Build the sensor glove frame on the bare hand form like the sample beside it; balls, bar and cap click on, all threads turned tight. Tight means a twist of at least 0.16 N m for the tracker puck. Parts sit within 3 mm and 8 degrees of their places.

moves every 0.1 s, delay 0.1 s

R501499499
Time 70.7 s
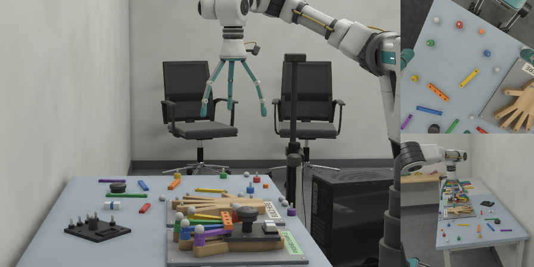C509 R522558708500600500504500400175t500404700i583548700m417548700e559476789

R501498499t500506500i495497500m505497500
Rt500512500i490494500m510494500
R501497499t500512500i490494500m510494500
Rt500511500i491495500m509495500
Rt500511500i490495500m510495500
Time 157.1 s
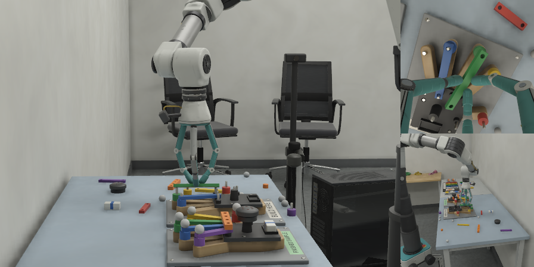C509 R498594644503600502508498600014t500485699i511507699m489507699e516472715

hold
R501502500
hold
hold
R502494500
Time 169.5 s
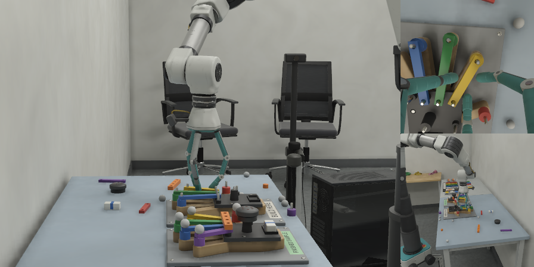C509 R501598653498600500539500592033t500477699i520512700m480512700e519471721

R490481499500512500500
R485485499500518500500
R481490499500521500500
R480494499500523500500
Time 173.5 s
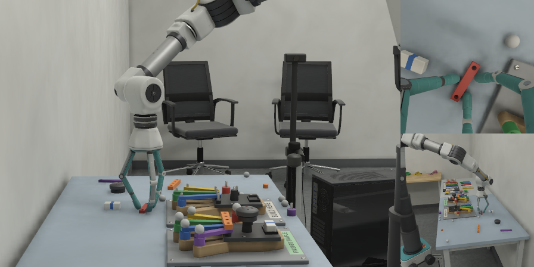C509 R465612651500600500599500486025t500481699i517509700m484509700e514483703

Rt500504499i495498498m505497498
Rt500501500i498499500m501499500
Rt500503499i496497499m505497499
Rt500504499m504497499
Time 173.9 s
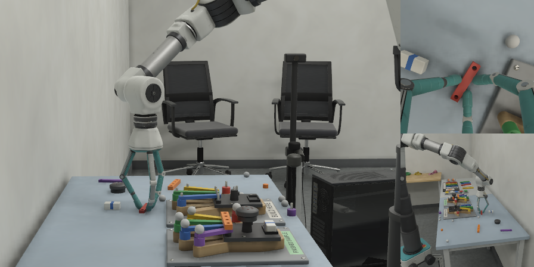C509 R465612651500600500599500486019t500483699i513508699m487508699e514483703

Rt500505499i497497499
hold
Ri498497499m502497499
hold
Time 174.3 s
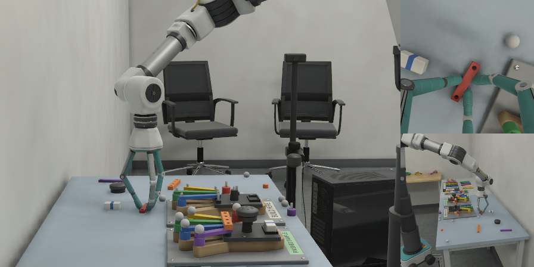C509 R465612651500600500599500486016t500484699i512508699m489508699e514483703

Rm501496499
hold
R501494500
R502487500
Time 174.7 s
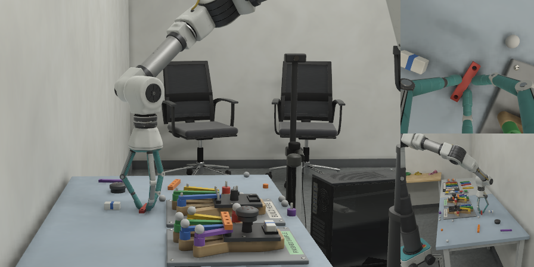C509 R465611651500600500599500486016t500484699i512508699m488507699e514483703

R503475500i499496499
R507463500500498500500
R517454501500495500500
R530451502500491500500
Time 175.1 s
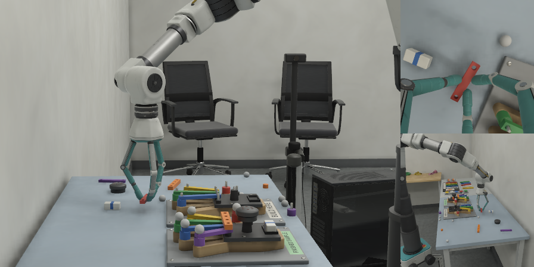C509 R466603652500600500599500487016t500484700i512507699m488507699e514480706

R544457504500487500500
R555468504500483500500i497498499m504498499e514477533
R562480505500481500500e515482530
R566490505500480499500e514487525
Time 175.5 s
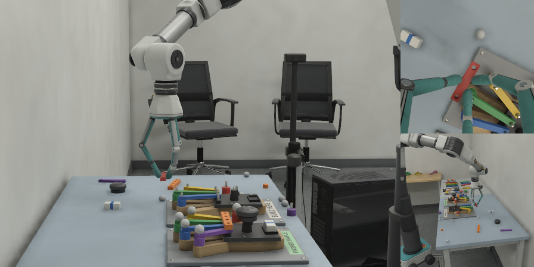C509 R483590653499600500600501506016t500484699i512507699m490508699e519469720

R568496505500479499500t500504499m501497499
R568499506500479499500t500503499i499498499
R566500505500480499500t500502499m499497500
R562501505501481499500i500499500m500499500
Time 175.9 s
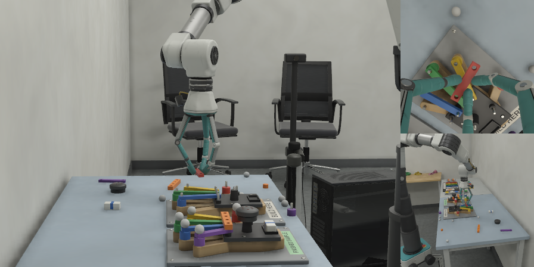C509 R505589655499600500596501529016t500483699i511507699m489507699e523467727

R552502504501484499500t500504499i498498500m502498499
R539504503500488500500m504498499
R525504502500493499500i497497499
Rt500504499m503497499
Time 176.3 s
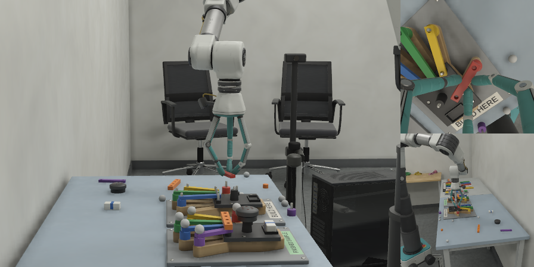C509 R519590657500600500590500544015t500484699i511508699m490508699e525467729

Ri498498499m501497499
R503500500t500503499i499498499m500498499
R502499500500500500500t500502500i500499500m499498500
hold
